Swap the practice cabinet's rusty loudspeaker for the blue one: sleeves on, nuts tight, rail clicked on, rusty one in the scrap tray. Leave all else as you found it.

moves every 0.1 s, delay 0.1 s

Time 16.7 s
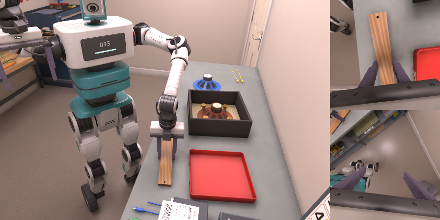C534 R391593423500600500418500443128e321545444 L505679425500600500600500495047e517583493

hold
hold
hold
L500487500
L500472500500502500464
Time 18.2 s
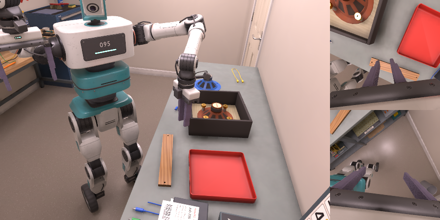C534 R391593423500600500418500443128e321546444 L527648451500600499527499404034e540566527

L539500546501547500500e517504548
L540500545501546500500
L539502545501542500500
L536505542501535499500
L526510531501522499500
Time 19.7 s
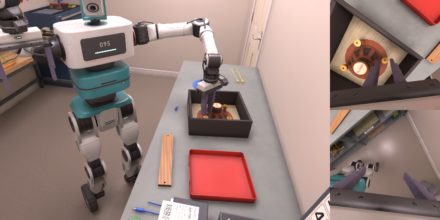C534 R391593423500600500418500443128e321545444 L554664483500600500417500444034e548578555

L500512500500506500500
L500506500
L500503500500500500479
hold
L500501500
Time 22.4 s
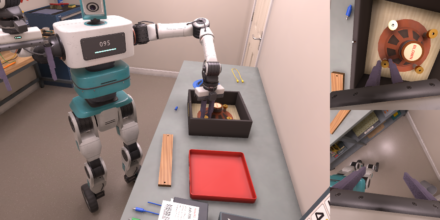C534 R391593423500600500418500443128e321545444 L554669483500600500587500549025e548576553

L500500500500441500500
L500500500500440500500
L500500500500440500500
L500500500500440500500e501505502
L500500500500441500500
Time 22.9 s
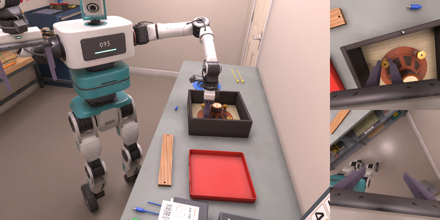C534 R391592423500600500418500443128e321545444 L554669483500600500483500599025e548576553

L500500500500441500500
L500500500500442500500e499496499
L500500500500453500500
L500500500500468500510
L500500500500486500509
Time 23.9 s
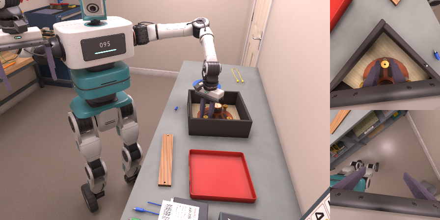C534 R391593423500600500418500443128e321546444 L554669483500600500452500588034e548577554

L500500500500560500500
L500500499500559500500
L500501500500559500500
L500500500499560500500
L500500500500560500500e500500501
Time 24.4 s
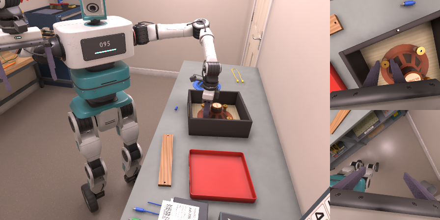C534 R391593423500600500418500443128e321545444 L554669483500600500549500587034e548578554

L500500500500559500500
L500499500500559500500
L500500501500559500500e500500501
L500500500500560500500
L500500499500560500500
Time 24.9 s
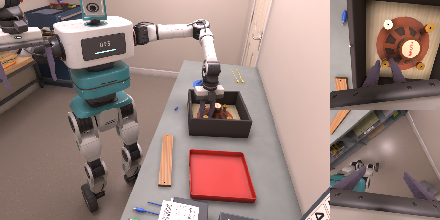C534 R391593423500600500418500443128e321545444 L554669483500600500598500483034e548578554

L500500500500559500500
L500500500500559500500e500500501
L500500501500560500500
L500500500500560500500
L500501500500559500500
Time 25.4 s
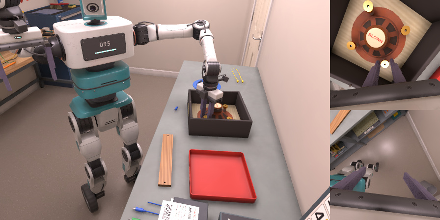C534 R391593423500600500418500443128e321545444 L554669483500600500538500407034e548580555

L500500500500559500500e500499499
L500500500500560500500
L500500499500559499500
L501500500500552499500
L500500500500543500480
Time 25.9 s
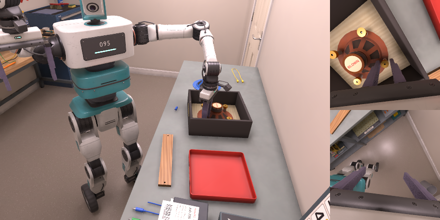C534 R391593423500600500418500443128e321545444 L554669483500600500428500430034e548580555

L500500500500528500500
L500500500500513500500
L500500500501505500500
hold
L500500500500500500500
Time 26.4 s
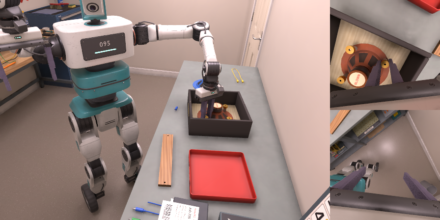C534 R391593423500600500418500443128e321545444 L554669483500600500412500452025e548581555

hold
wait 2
L500500500500488500500e500497499
L500500500500474500500
L500500500500459500500
L500500500500448500500e499497499
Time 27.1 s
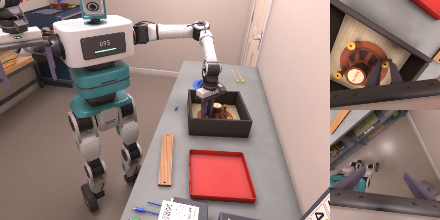C534 R391592423500600500418500443128e321545444 L554669483500600500428500431025e548580555

L500500500500442500500
L500500500500440500500
L500500500500440500500
L500500500500441500500
L500500500500441500500e500496499
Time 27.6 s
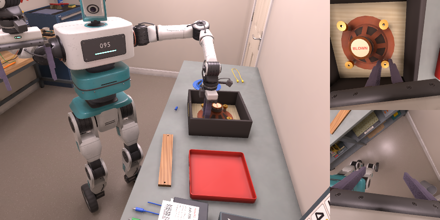C534 R391592423500600500418500443128e321546444 L554669483500600500538500408025e548580554

L500500500500440500500
L500500500500440500500
L500500500500440500500
L500500500500440500500e500498500
L500500500500441500500
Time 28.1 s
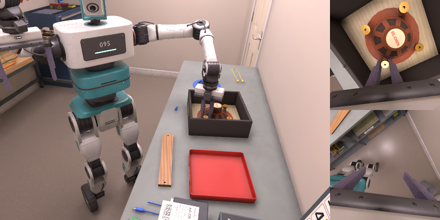C534 R391593423500600500418500443128e321545444 L554669483500600500599500484025e548579554

L500500499500441500500
L500500499500440500500e499496500
L500500499499440500500
L500500500499441500500
L500500500500441500500
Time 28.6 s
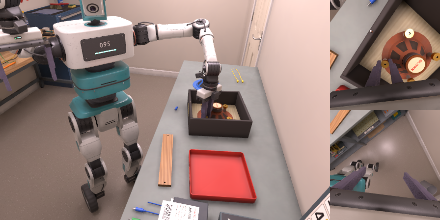C534 R391593423500600500418500443128e321546444 L554669483500600500558500582025e548578554

L500500500500440500500e500497499
L500500500500440500500
L500500500500440500500
L500500500500440500500e499496500
L500500500500443500500
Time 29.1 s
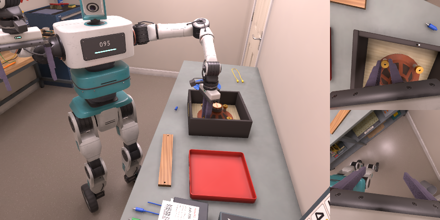C534 R391593423500600500418500443128e321546444 L554669483500600500452500587025e548576553

L500500500500454500500
L500500500500468500510
hold
L500500500500503500500
L500500500500528500500
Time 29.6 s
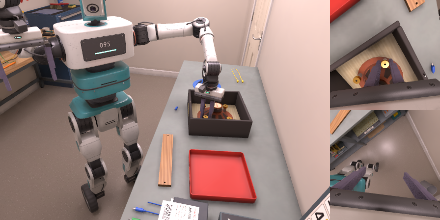C534 R391592423500600500418500443128e321546444 L554669483500600500411500545035e548576553

L500500500500549500500e500499501
L501500500500558500500
L500500500500559500500
L500500500500559500500
L500500500500560500500
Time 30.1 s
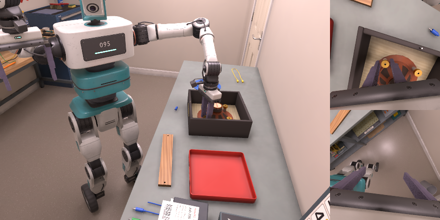C534 R391593423500600500418500443128e321546444 L554669483500600500495500600035e548577554

L500500500499560500500e500499501
L500500500499560500500
L500499500500559500500
L500500501500559500500
L500500500500560500500
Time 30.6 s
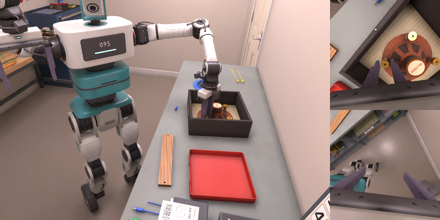C534 R391593423500600500418500443128e321546444 L554669483500600500582500558035e548578554

L500501500500560500500e500500499
L500500499500559500500
L500499500500559500500
L500500501500560500500
L500500500500560500500e500500500
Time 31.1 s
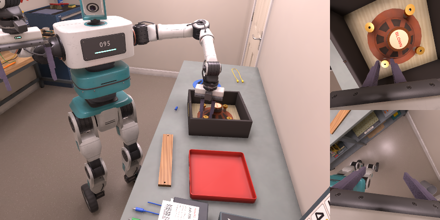C534 R391593423500600500418500443128e321545444 L554669483500600500587500451035e548579554

L500501500500559500500
L500500499500559500500
L500500500500560500500
L501500500500560500500e500500499
L500500501500559500500
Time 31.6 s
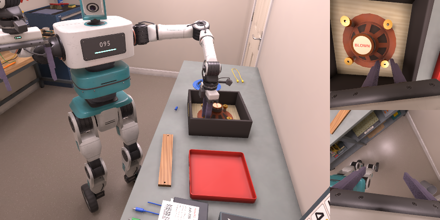C534 R391593423500600500418500443128e321545444 L554669483500600500494500400035e548580555

L500500500500558500500
L500500500500552500500
L500500500500543500479e500499498
L500500500500528499500
L500500499500514499500
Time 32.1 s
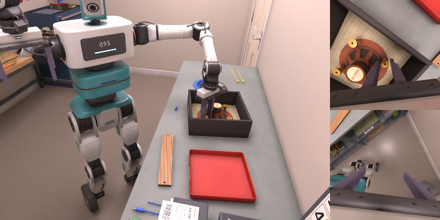C534 R391592423500600500418500443128e321545444 L554669483500600500416500446035e548580555

L500500500500505500500
hold
hold
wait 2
L500500500500488500500
L500500500500474500500
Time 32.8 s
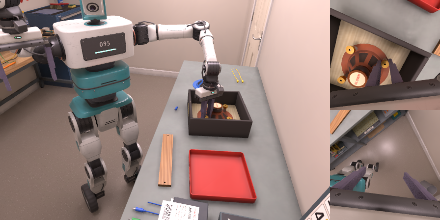C534 R391593423500600500418500443128e321545444 L554669483500600500413500450025e548580555

L500500500500459500500
L500500500500448500500e500498498
L500500500500442500500
L500500500500440500500
L500500500500440500500e499497500
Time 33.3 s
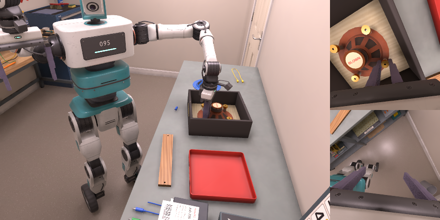C534 R391592423500600500418500443128e321545444 L554669483500600500484501401025e548580554

L500500500499441500500
L500500500499441500500
L500500500499440500500
L500500500499440500500e500496500
L500500500500440500500
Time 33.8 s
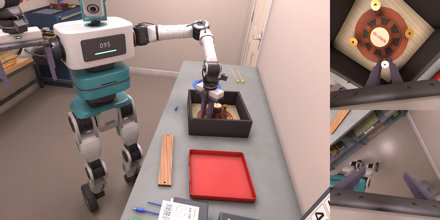C534 R391592423500600500418500443128e321546444 L554669483500600500582500442025e548579554

L500500500500441500500
L500500500500441500500
L500500500500440500500
L500500500500440500500e500497499
L500500500500440500500
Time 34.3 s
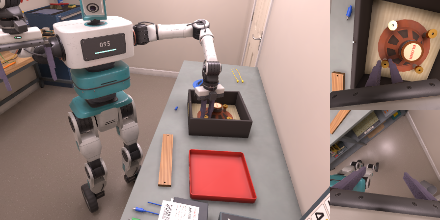C534 R391592423500600500418500443128e321545444 L554669483500600500582500558025e548578554

L500500500500440500500
L500500500500441500500e499496499
L500500500500441500500
L500500500500440500500
L500500500500440500500
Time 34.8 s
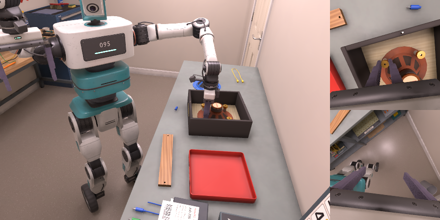C534 R391593423500600500418500443128e321546444 L554669483500600500483500599025e548577554

L500500500500441500500
L500500500500443500500e500497499
L500500500500453500500
L500500500500468500510
hold
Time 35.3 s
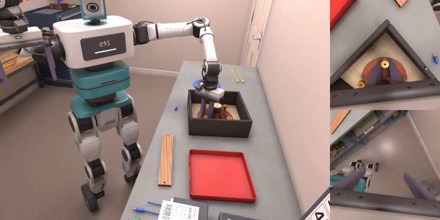C534 R391593423500600500418500443128e321545444 L554669483500600500414500551025e548576553

L500500500500503500500
L500500500500528500500
L500500500500549500500e500501500
L500500500500558500500
L500499500500559500500
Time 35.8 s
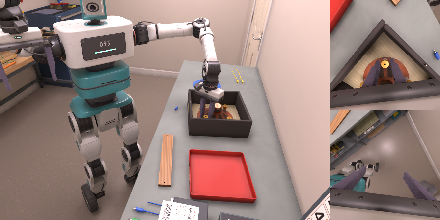C534 R391593423500600500418500443128e321545444 L554669483500600500452500588035e548577554

L500500500500559500500e500500501
L501500500500560500500
L500500500500560500500
L500500500500559500500
L500500500499559500500e500500501
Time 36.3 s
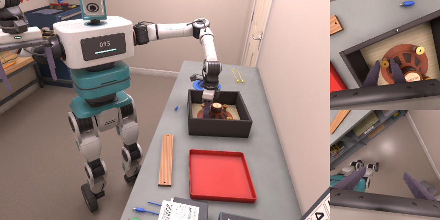C534 R391593423500600500418500443128e321545444 L554669483500600500549500587035e548578554

L500500500500560500500
L500500500500560500500
L500500500500559500500
L501501501500559500500e500500501
L500500500500560500500
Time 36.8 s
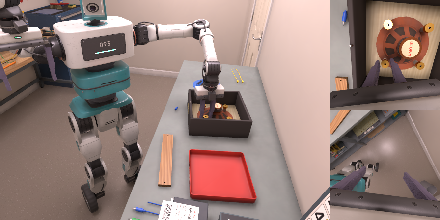C534 R391592423500600500418500443128e321545444 L554669483500600500599500483035e548579554

L500499499500560500500
L500500500500559500500
L500500500500559500500e500500501
L500500500500560500500
L500500500500560500500
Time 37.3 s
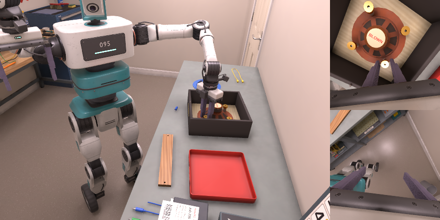C534 R391592423500600500418500443128e321545444 L554669483500600500538500408035e548579555

L500501501500559500500
L500500500500559500500e500499499
L500500499500558500500
L500500499500552500500
L500500500500543499479
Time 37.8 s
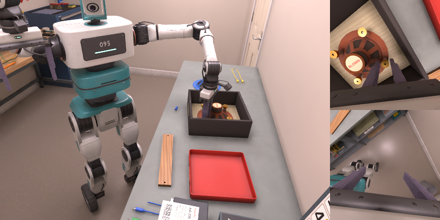C534 R391593423500600500418500443128e321545444 L554669483500600500429500430035e548580555

L500500500500528499500
L500500500500514500500
hold
L500500500500501500500
hold
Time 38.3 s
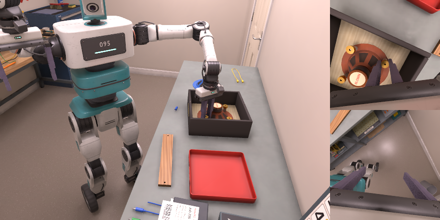C534 R391593423500600500418500443128e321545444 L554669483500600500412500452024e548581555

hold
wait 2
L500500500500488500500
L500500500500475500500e500498497
L500500500500460500500
L500500500500447500500
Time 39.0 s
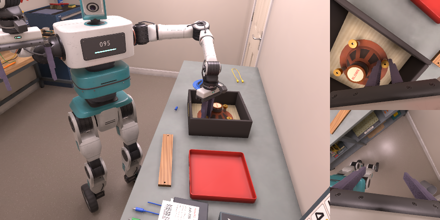C534 R391592423500600500418500443128e321545444 L554669483500600500434500425024e548580555

L500500500500441501500e500498498
L500500500500441501500
L500500500500441500500
L500500500500440500500e499497499
L500500500500440500500
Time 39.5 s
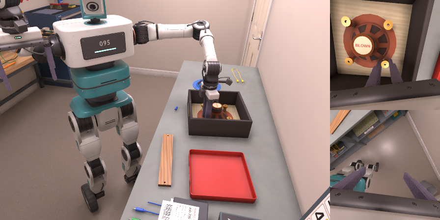C534 R391593423500600500418500443128e321545444 L554669483500600500539500408024e548579554

L500500500500440500500
L500500500500440500500
L500500500500441500500
L500500499500441500500e500497500
L500500499500440500500
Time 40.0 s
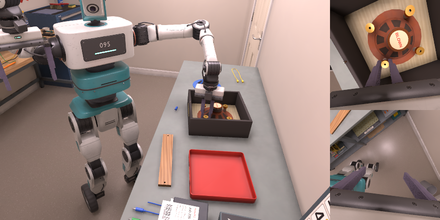C534 R391592423500600500418500443128e321545444 L554669483500600501600500494024e548579554

L500500499499440500500
L500500499499441500500e500498500
L500500499500441500500
L500500499500440500500
L500500500500440500500e499496499
